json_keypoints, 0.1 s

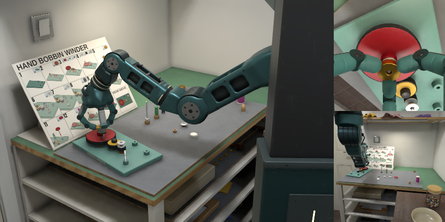R 247 558 62, 0 0 -100, -11 -99 0, 21, tips 0 -20 134, 16 9 134, -16 9 134. Base. Camera -954 266 664, 91 6 -40, 6 -100 -2
{"arm": {"points": [246.9, 557.8, 182.2, 249.5, 578.2, 62.2, 244.9, 537.3, 62.2], "thumb": [0.0, -19.7, 134.4], "index": [16.4, 9.5, 134.4], "middle": [-15.6, 9.0, 134.3]}, "base": [0.0, 0.0, 0.000]}

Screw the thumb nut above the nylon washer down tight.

{"arm": {"points": [247.5, 559.0, 183.6, 249.6, 572.9, 63.5, 246.3, 544.1, 63.6], "thumb": [0.0, -20.8, 134.5], "index": [16.5, 9.5, 134.5], "middle": [-16.2, 9.0, 134.9]}, "base": [-0.1, 0.0, 0.000]}
